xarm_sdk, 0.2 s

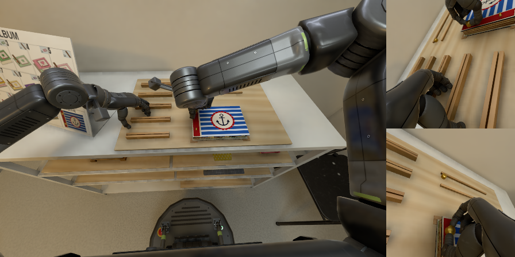R 475 -34 895, 1 0 -100, 92 -39 1, 6, tips 17 32 106, 18 60 108, 7 45 63, -10 43 56, -22 42 51. L 460 188 883, 0 0 -100, -70 71 -1, 69, tips 15 -5 124, 21 -89 125, 5 -89 125, -13 -89 122, -27 -92 108. Base. Head -3 47. Camera 141 -2 1269, 57 -4 -82, -5 -100 1
right.set_servo_cartesian([474.5, -33.7, 894.5, 179.4, -0.1, 66.8])
right.set_gripper_position(52)
right.move_thumb(17.4, 31.8, 106.3)
right.move_index(18.0, 60.3, 108.3)
right.move_middle(6.6, 45.0, 62.9)
right.move_ring(-10.5, 42.7, 56.1)
right.move_little(-22.0, 41.7, 51.0)
left.set_servo_cartesian([460.3, 187.6, 882.8, -179.7, 0.1, -135.5])
left.set_gripper_position(608)
left.move_thumb(15.1, -5.3, 124.1)
left.move_index(20.7, -89.0, 125.4)
left.move_middle(4.8, -89.2, 124.7)
left.move_ring(-12.6, -89.5, 121.9)
left.move_little(-27.4, -91.6, 108.4)
base.move(0.0, 0.0, 0.0)
head.move(-3.1, 47.0)

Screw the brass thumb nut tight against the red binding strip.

right.set_servo_cartesian([476.6, -33.9, 893.5, 180.0, 0.0, 90.1])
right.set_gripper_position(75)
right.move_thumb(17.4, 29.3, 106.3)
right.move_index(18.1, 61.4, 108.0)
right.move_middle(6.6, 44.4, 62.9)
right.move_ring(-10.7, 42.9, 55.8)
right.move_little(-21.3, 40.9, 51.5)
left.set_servo_cartesian([459.7, 187.8, 877.8, -179.9, 0.0, -135.4])
left.set_gripper_position(609)
left.move_thumb(15.8, -5.7, 124.2)
left.move_index(20.6, -87.8, 125.4)
left.move_middle(4.7, -88.9, 125.0)
left.move_ring(-12.6, -88.9, 121.8)
left.move_little(-27.5, -91.9, 108.5)
base.move(0.1, 0.0, 0.0)
